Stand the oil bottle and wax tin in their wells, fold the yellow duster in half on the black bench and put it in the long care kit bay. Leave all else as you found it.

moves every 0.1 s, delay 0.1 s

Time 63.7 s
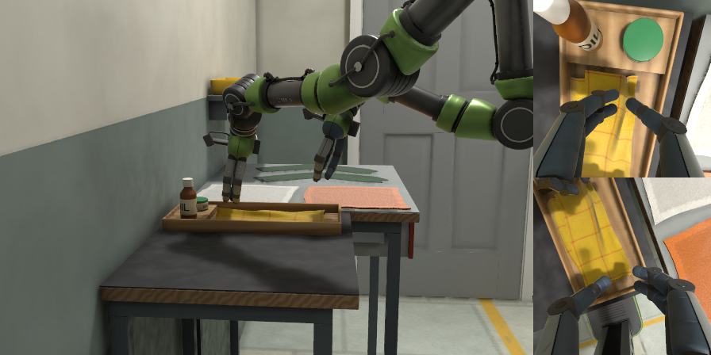C511 R527565583471595512537500593030t500476645i512523647m488523647e626535559 L478578585482598496508506600010t500514645i512487647m488487646e545506507

L502500498500498499500t500506500i500494500m500494500
L503501498500496498500
L504502497501494497500t500503500i500497500
L504502497501492496500
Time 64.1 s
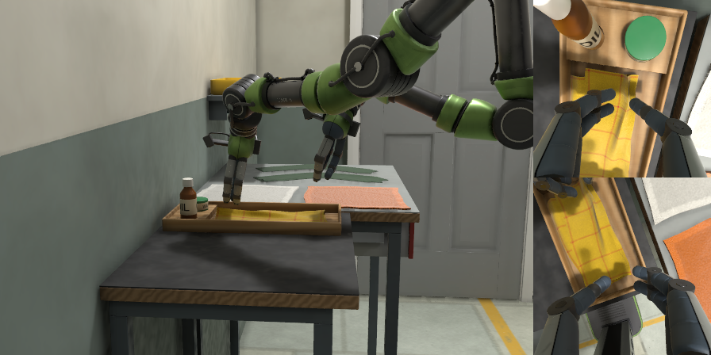C511 R527565583471595512537500593030t500476645i512523647m488523647e626535559 L478578584484599495505506600020t500519645i512482647m488481646e545506507

L505503497501491496500
L505503497501491495500
L505505497501491496500
L504508497501492496500
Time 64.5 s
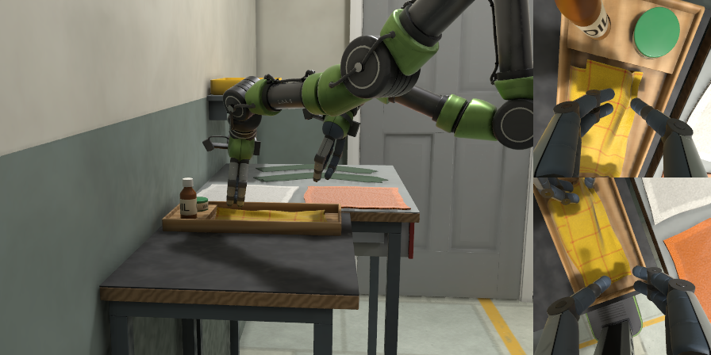C511 R527565583471595512537500593030t500476645i512523647m488523647e626535559 L480580584489599495495504600022t500520645i512481647m488481646e545507507

L503512498500494497500
L502515498
L502515499
L501512499
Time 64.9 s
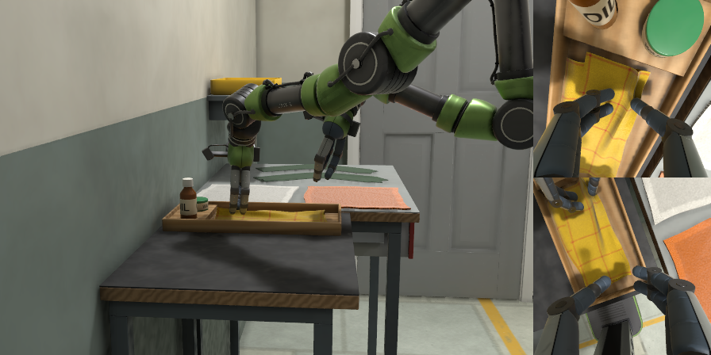C511 R527565583471595512537500593030t500476645i512523647m488523647e626535559 L481584583493600495489505599022t500520645i512481647m488481646e544505508

L501507499
hold
L501501500
L501501502
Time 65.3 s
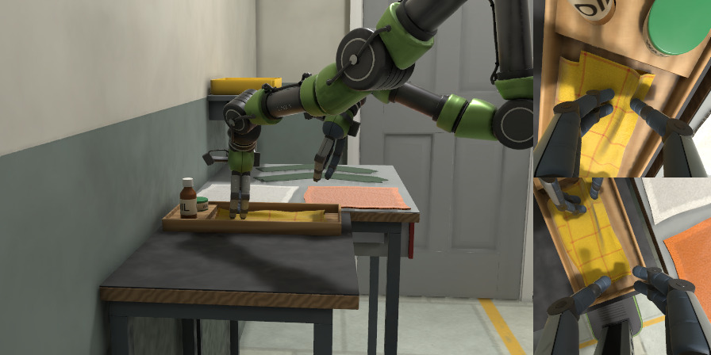C511 R527565583471595512537500593030t500476645i512523647m488523647e626535559 L481586584493600495489504599022t500520645i512481647m488481646e543504509

hold
L501501501t500502501
L501501500
hold
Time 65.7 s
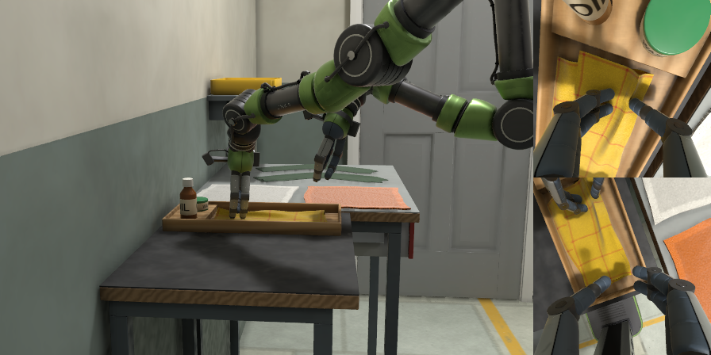C511 R527565583471595512537500593030t500476645i512523647m488523647e626535559 L480586585493600495489504599020t500518645i512481647m488480646e542502510

Lt500504502m500501500
Lt500509502i500495500m500496501
L502501495501500500500t500513502i500493500m500493501
L502501493t500513501m500494500
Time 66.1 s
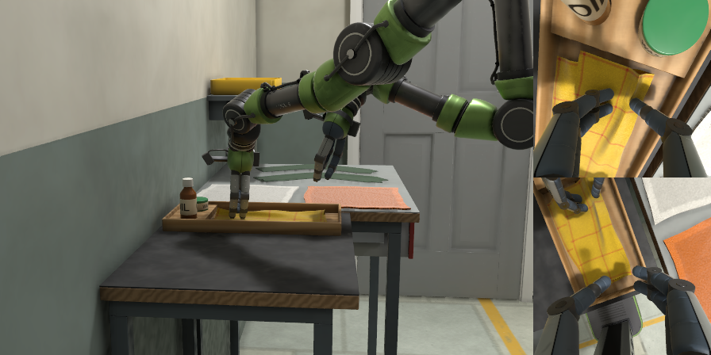C511 R527565583471595512537500593030t500476645i512523647m488523647e626535559 L480586585493600495489504599024t500520645i512479647m488479647e542502510

L502502492t500511501
Lt500509501
hold
Lt500505500
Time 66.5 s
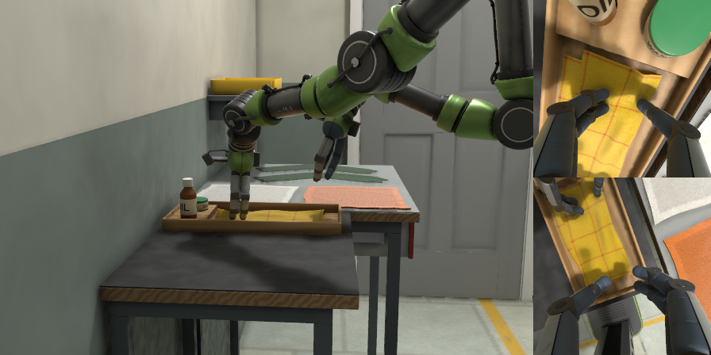C511 R527565583471595512537500593030t500476645i512523647m488523647e626535559 L480586583493600496489503599038t500530646i512474647m488475647e544505508

Lt500502500i500501500m500501500
L502500498t500494499i500505499m500504499
L502494498t500489498i500508498m500508498
L502486498499500501500t500487497i500509498m500509498
L503471499500501505500t500501501i500496501m500497501
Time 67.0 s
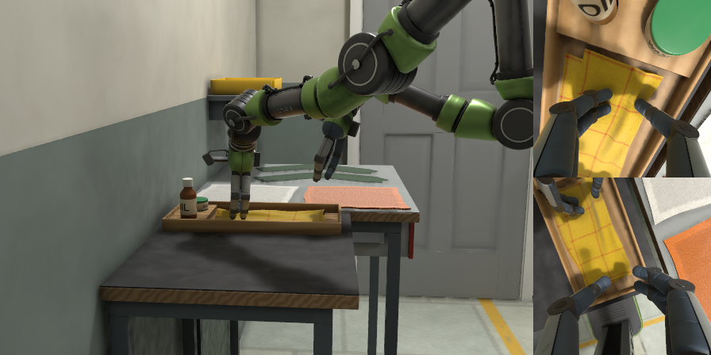C511 R527565583471595512537500593030t500476645i512523647m488523647e626535559 L481586583493600496489503599027t500523644i512480646m488479645e544506508

L505458498501502509500
L507460497501503511500
L505473498i500497500
hold
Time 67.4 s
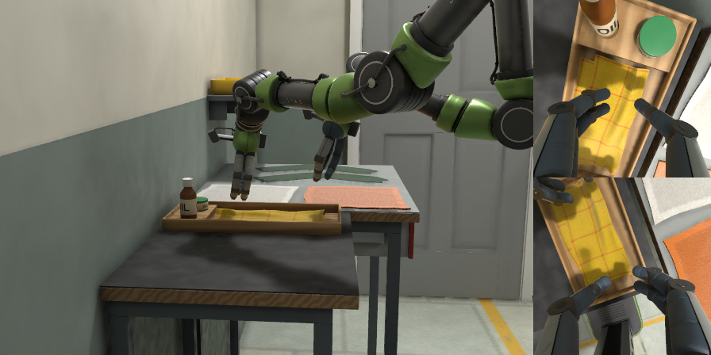C511 R527565583471595512537500593030t500476645i512523647m488523647e626535559 L482574583483599497491501600034t500526646i512475647m488476647e550513503

Lm500499500
hold
hold
hold
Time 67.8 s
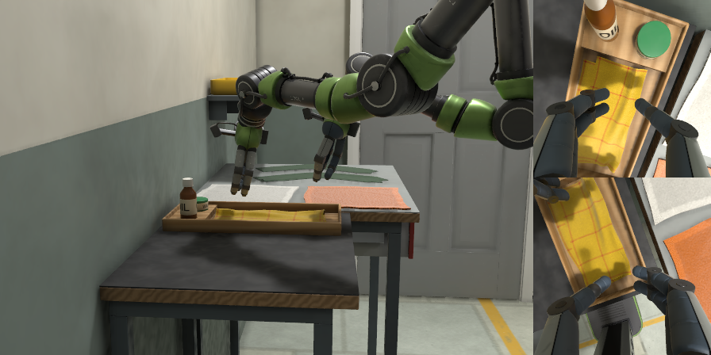C511 R527565583471595512537500593030t500476645i512523647m488523647e626535559 L482572583482598497491502600035t500526646i512475646m488475647e551514503

L502494498500500501500t500506500i500494500m500494500
L504489498500500503500t500508500i500492500m500492500
L506479498501501505500
L507474497501501507500
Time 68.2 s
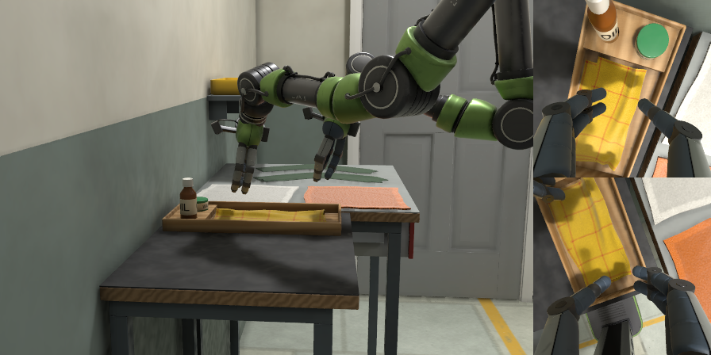C511 R527565583471595512537500593030t500476645i512523647m488523647e626535559 L482570583480598497491501600046t500532646i512469647m488469647e552515502

L506474497501501507500i500499500
L505479497500500505500
hold
L502494499
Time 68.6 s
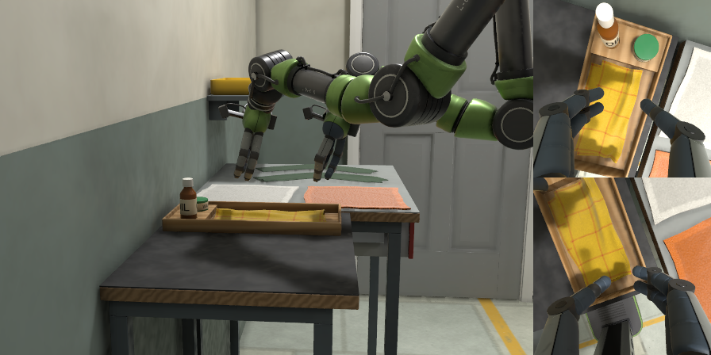C511 R527565583471595512537500593030t500476645i512523647m488523647e626535559 L484562582473596498492500600050t500534646i512467647m488467647e556518500

hold
hold
hold
hold
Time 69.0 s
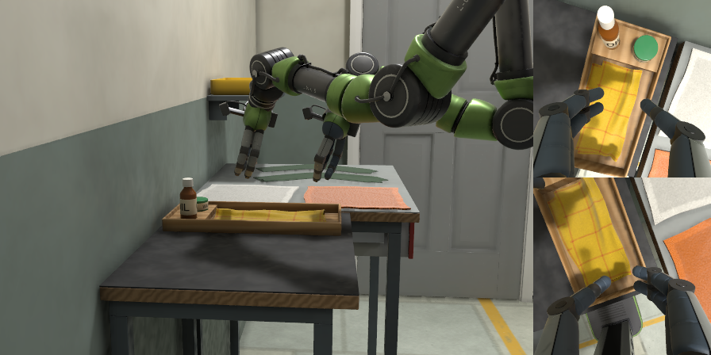C511 R527565583471595512537500593030t500476645i512523647m488523647e626535559 L484561582473596498492500600050t500534646i512467647m488467647e556518500

hold
hold
hold
hold
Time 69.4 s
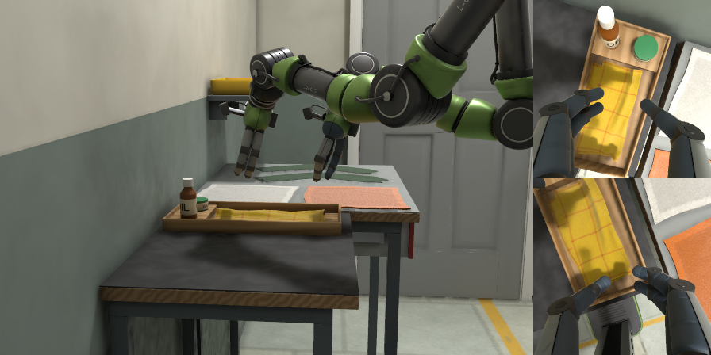C511 R527565583471595512537500593030t500476645i512523647m488523647e626535559 L484561582473596498492500600050t500534646i512467647m488467647e556518500

hold
hold
hold
hold
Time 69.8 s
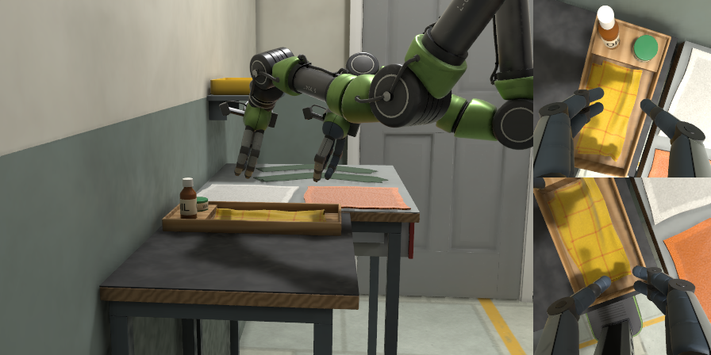C511 R527565583471595512537500593030t500476645i512523647m488523647e626535559 L484561582473596498492500600050t500534646i512467647m488467647e556518500

done
